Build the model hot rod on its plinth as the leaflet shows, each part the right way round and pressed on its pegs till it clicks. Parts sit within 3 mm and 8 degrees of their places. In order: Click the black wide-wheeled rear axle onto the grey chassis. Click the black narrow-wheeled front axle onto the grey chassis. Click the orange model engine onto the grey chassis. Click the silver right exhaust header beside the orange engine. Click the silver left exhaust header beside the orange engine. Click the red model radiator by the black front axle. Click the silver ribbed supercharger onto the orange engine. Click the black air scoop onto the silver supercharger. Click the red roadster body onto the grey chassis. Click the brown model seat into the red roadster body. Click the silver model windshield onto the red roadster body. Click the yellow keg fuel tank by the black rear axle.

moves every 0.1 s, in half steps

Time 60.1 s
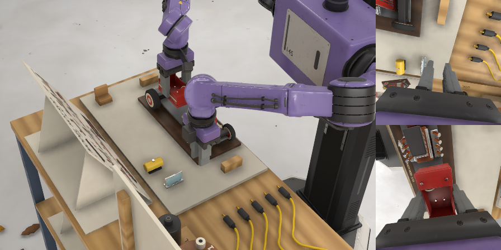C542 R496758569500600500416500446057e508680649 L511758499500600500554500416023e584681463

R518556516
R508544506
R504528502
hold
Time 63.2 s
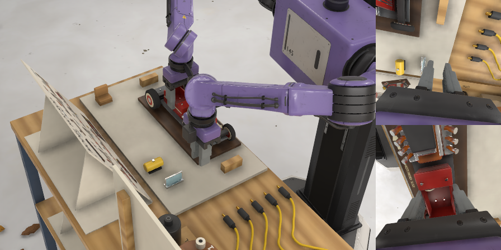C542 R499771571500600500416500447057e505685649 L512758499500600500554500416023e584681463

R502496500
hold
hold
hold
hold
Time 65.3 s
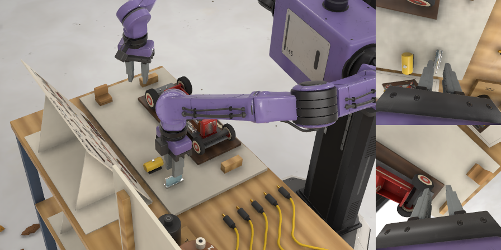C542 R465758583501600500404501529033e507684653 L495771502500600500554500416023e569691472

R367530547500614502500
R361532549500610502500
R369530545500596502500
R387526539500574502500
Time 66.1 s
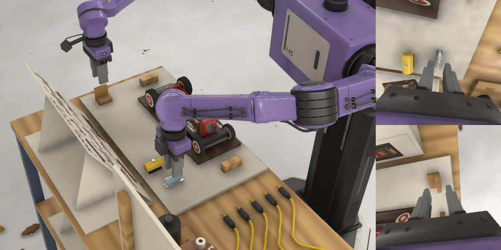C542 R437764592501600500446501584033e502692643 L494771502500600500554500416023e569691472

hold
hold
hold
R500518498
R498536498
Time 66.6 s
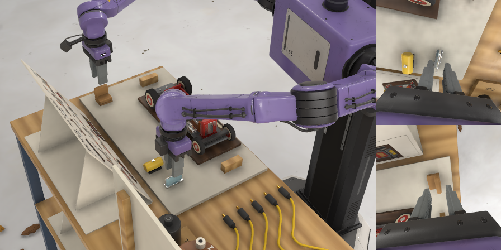C542 R437765592500600500446500584033e502692643 L495771502500600500554500416023e569691472

R498552498
R498556500
R500542500
R502524500500502500467
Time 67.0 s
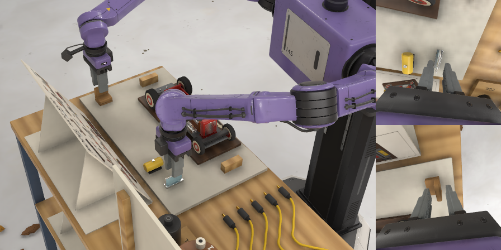C542 R437773592500600500446500584033e501696642 L494772502500600500554500416023e569691472

hold
hold
R500502500
R500496500
R500472500
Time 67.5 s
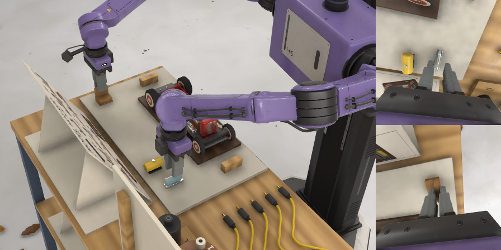C542 R437773592500600500447500585011e500696642 L494771502500600500554500416023e569691472

R502438500
R518400496
R544378489
R585394480
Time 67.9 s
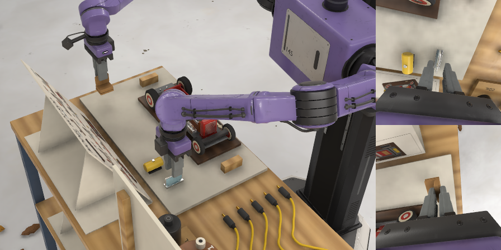C542 R440760591500600499447500585011e502691644 L494772502500600500554500416023e569691472

R621422471
R649452466
R663470462
R671476460
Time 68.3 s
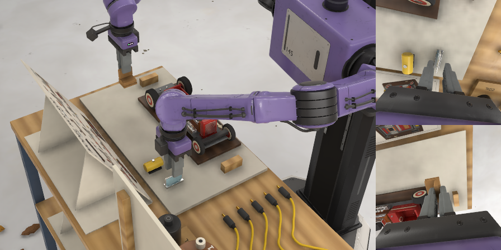C542 R460752586499600500447500585011e508683653 L494772502500600500554500416023e569691473

R673480460502498498500
R671486460
R665494462
R633512469500500498500
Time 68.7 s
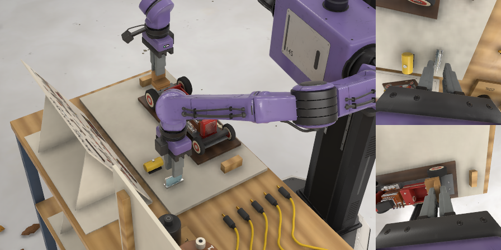C542 R485750580499600500446499584011e511680658 L495771502500600500554500416023e569691473

R595528478
R554530489
hold
R510510498
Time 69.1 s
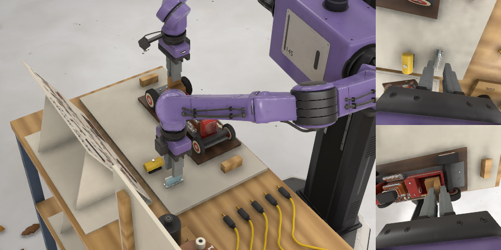C542 R494753578500600500447500585011e511681659 L494772502500600500554500416023e569691472

hold
hold
hold
R500514500 L500520500
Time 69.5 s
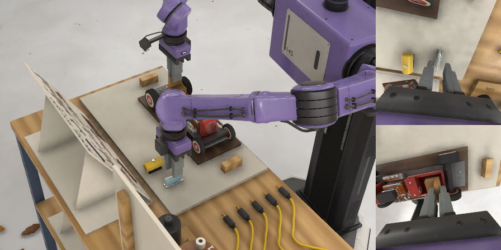C542 R494753578500600500447500585011e511681659 L494771502500600500554500416023e569691472

R500526498 L498540500
R500536498 L498556500
R500538498 L498558500
R500534500 L500544500
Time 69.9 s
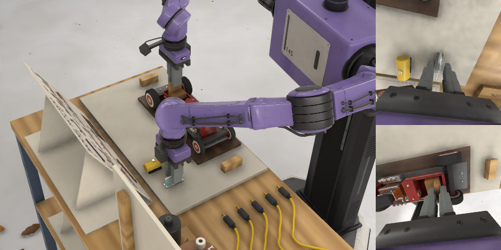C542 R494758578500600500447500585011e510682658 L494779502500600500554500416023e567694473

R502530500 L500526500
R502526502
R500526500
R500524500
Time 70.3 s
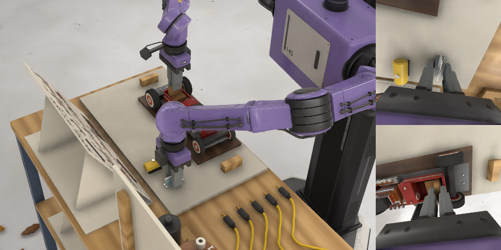C542 R494762578500600500447500585011e509684658 L494781502500600500554500416023e567696473

R500526500
R500526500
hold
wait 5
L494502498
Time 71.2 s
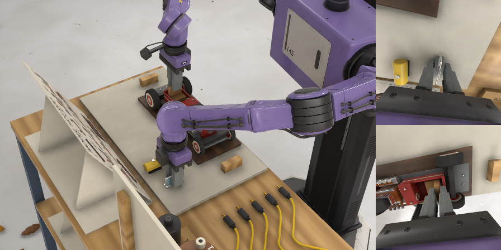C542 R494762578499600500447500585011e509684657 L495781502500600500554500416023e567696473

hold
L494504498
hold
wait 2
R502512500
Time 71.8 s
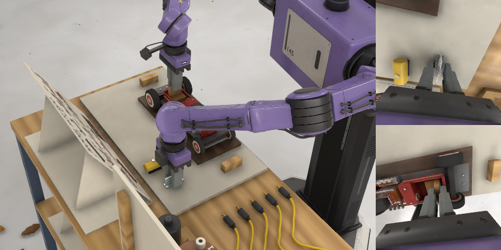C542 R494762578499600500447500585011e509684657 L494781502500600500554500416023e567696473

R502500500
R502498500
hold
hold
hold
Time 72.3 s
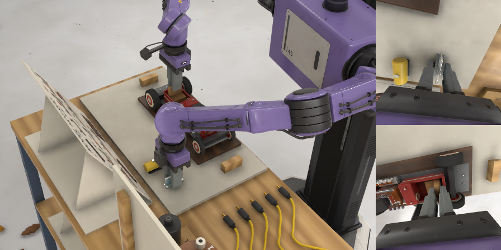C542 R494762578499600500447500585011e509684658 L494781502500600500554500416023e567696473

hold
R502498500500500498510 L500500500500500500477
R502498500500500498508
hold
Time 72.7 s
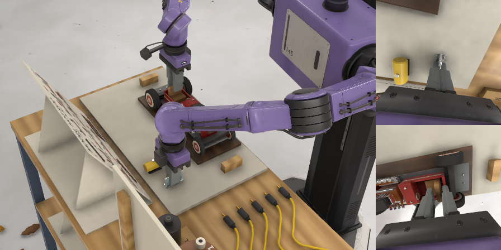C542 R495761578500600500447500585019e509684658 L494781502500600500554500416004e567696473

hold
L500498500
L500482500
R498496500 L502460504
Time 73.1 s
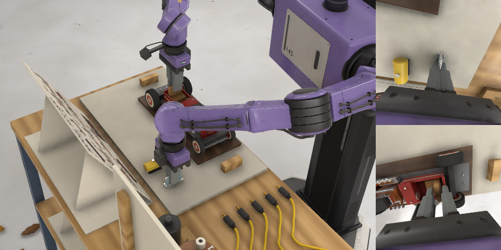C542 R494761578500600500447500585019e509684658 L494780502500600500554500416003e567696473

R494474498 L504430518
R484452494500492500500 L507410536
R464446485500466502500 L510410564
R448456479500434500524 L514418590
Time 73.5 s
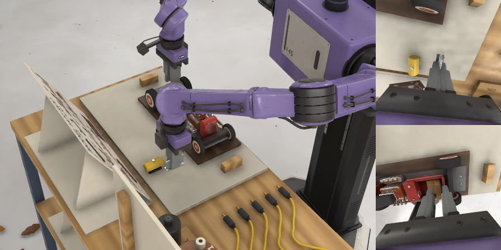C542 R492756577500600500440500580024e510682657 L495768507499600500554500416003e568690474

R439478477500408500500 L517432608
R435496476500396500527 L519442616
R439508477500390500500 L519446620e483464552
R442512479500388500505 L521448621e483464556
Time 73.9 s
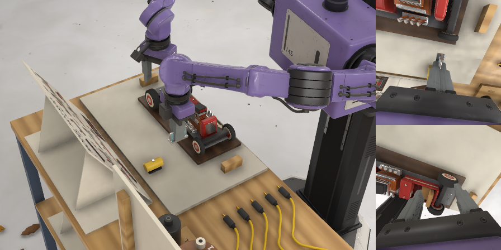C542 R482754573500600500408500540072e508681652 L497759524500600500554500416003e566684480

R444512479500388500500 L521448623
R444514479500388500500 L521448623
R441514477500388502500 L521448623
R439516477500392502500 L521450623
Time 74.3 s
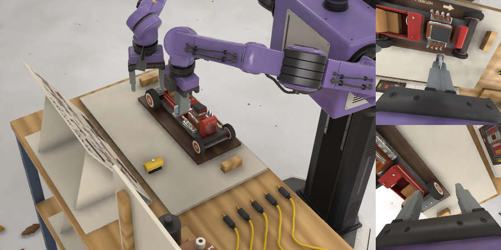C542 R474756570500600501401501483072e506681646 L500751543500600500554500416003e563679489

R443514477500408502500 L521456623
R450512481500430500500 L519470618
R466508487500456500500 L518510598
L512548572
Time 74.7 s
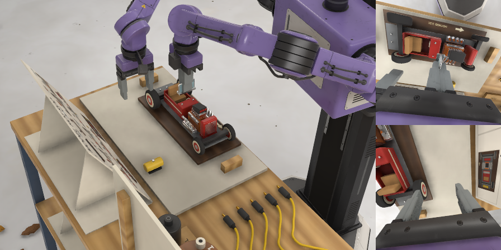C542 R467758567500600501414501449072e504683640 L503748560500600499554499416003e560677499

R492502496 L509566542502502500500
L504562520
L502540506
hold
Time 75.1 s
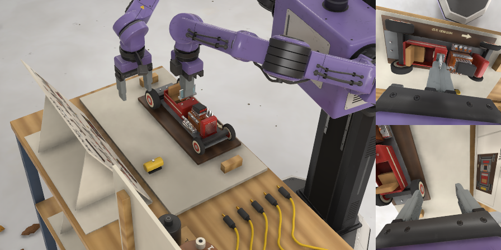C542 R466758567500600501415500447072e504683639 L503757563500600500553500416003e557682502

L502510500
hold
L500502500
hold
hold
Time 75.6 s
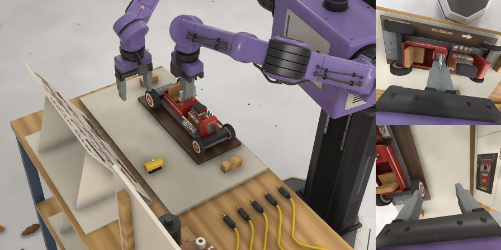C542 R466758567500600501415500447072e504683639 L503757563500600500553500415003e557682502

hold
L502498502
L504498502
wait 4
L498508498
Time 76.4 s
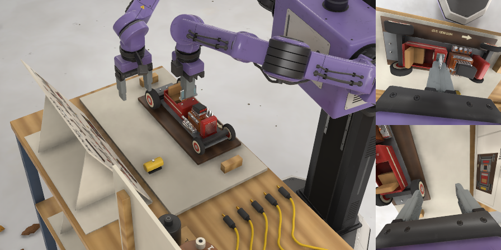C542 R466758567500600501415500447072e504683639 L504757564500600500553500415003e557682502

L498516496
L498522496
L498526498
L500526500
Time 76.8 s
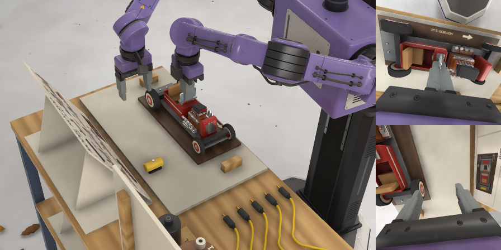C542 R466758567500600501415500447072e504683639 L503760563500600500553500415003e557684502

L500526500
L500524500
L500522500
hold
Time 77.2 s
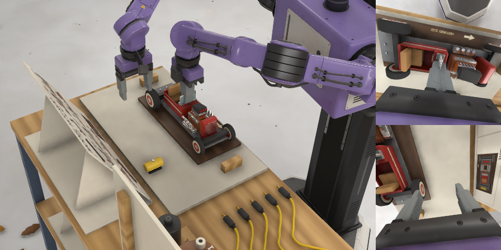C542 R466758567500600501415500447072e504683639 L503762563499600500554501416003e556685502

hold
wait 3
L500510500
L500498500
L500496500
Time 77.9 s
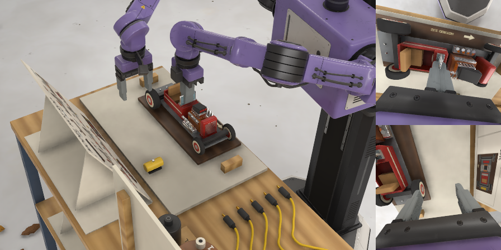C542 R466758567500600501415500447072e504683639 L503762563500600500554500416003e556685502

hold
hold
hold
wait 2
L500496500500500500510
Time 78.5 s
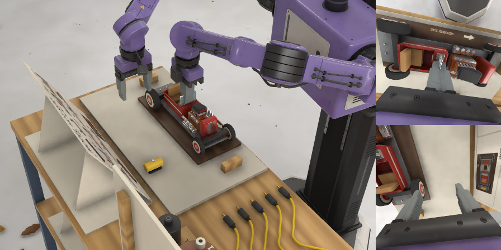C542 R466758567500600501415500447072e504683639 L503762563500600500553500416003e556685502

L500496500500500500509
hold
hold
L502486500
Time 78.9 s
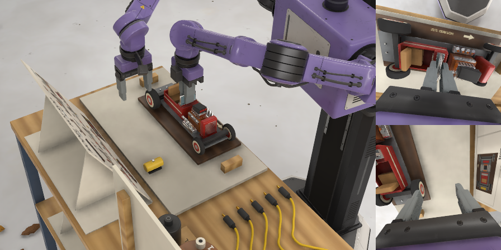C542 R466758567500600501415500447072e504683639 L503761563500600500553500416012e556684502

L502458500
R504502488 L504420496
R511508466 L510384486
R520516434 L525382459500500500516e545432465
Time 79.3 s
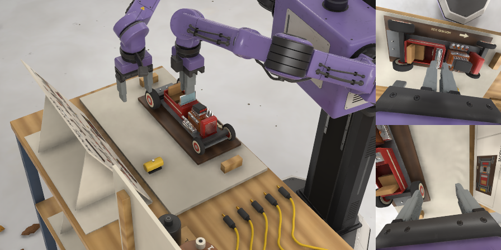C542 R467759565500600500415500447072e504683638 L504750562500600500554500416012e558680501

R528524401 L550406423
R535530377 L571442388500500498540
R539532361 L585472366500500498540
R542534355 L589490358500500498528
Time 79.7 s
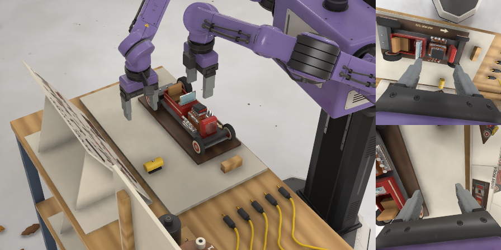C542 R471763548500600501415501447072e502686624 L513740547499600500554501416080e568672488

R542536355 L591500358
R541536357 L585504372
R539534359 L571504394
R537530373 L552504425
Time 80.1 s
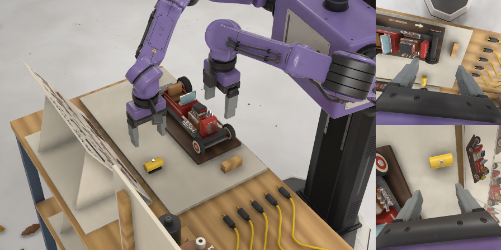C542 R477768526500600501415501447072e505692604 L525740528499600501554501416081e583671471

R530524397 L531502457
R520518430
R511510462
hold
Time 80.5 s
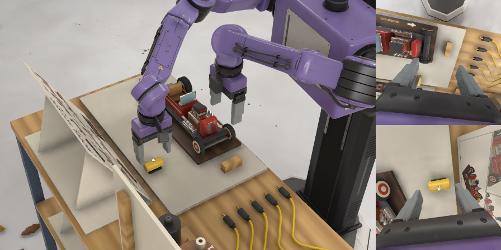C542 R480771516500600501415501447072e510697592 L528741525500600500554500416081e588671467

hold
hold
R500500498498500500500
hold
hold
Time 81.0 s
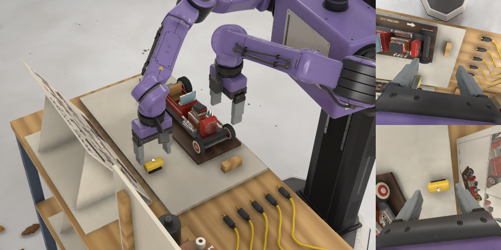C542 R481771515500600500415500447072e510698591 L528741525500600500554500416081e588671467

hold
R500512500500498500500
R498526500
R498540502
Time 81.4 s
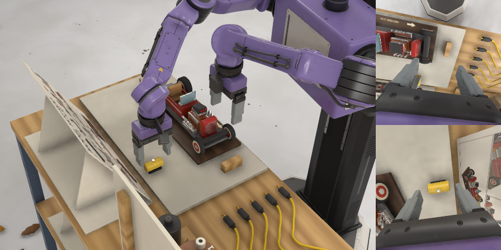C542 R480773515500600500415500447072e510699591 L528741525500600500554500416081e588671467

R498548502
R500548500
R500544500
R500530500
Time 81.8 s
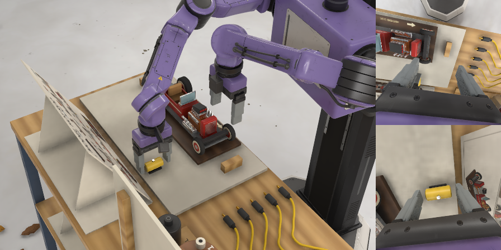C542 R480780515500600500416500446072e509702591 L528741525500600500554500416081e588671467

R500516500500500500460
R500506500500500500460
R500500500500500500460 L500500500
R500500500500500500490
R500496502500500500490
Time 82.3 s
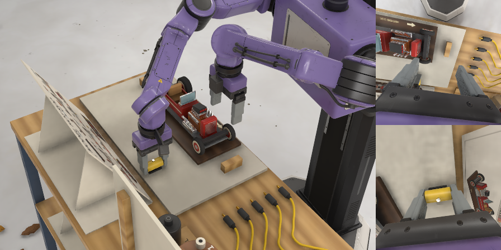C542 R480781515500600500416500446051e509704590 L528741525500600500554500416081e588671467

R500472510500500500490
R501444528
R504424564
R507420604500500500500
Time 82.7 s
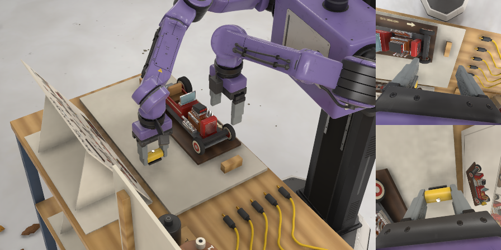C542 R480774520500600500416500446051e508699595 L528741524500600500554500416081e588671467

R511426636
R512432656
R514438664e490430664
R514440666
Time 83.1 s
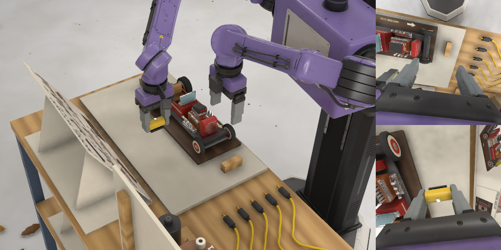C542 R481764542499600499416499446051e503687617 L528741525500600500554500416081e588671467

R514442666
R514442666
R514444666
R514446666
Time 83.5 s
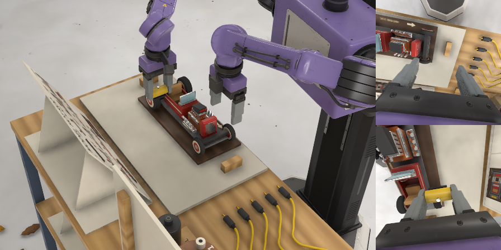C542 R483755567499600499416499446051e506680642 L528741525500600500554500416081e588671467

R514454666
R514474658
R513528624
R510580584
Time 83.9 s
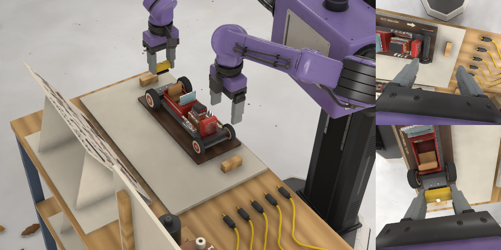C542 R485753589500600499416499446051e514682665 L528741525500600500554500416081e588671467

R505606544
R502600520
R502568506
hold
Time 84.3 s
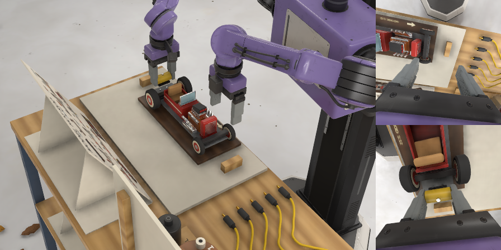C542 R485767592500600500416500446051e513687668 L528741524500600500554500416081e588671467

hold
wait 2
R500500500
R500500500
R500508500
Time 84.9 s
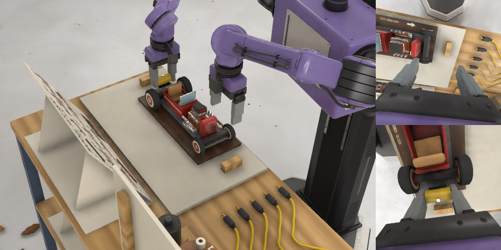C542 R485768593500600500416500446051e513688668 L528741525500600500554500416081e588671467

R500516500
R500522500
R500524500
R500524500
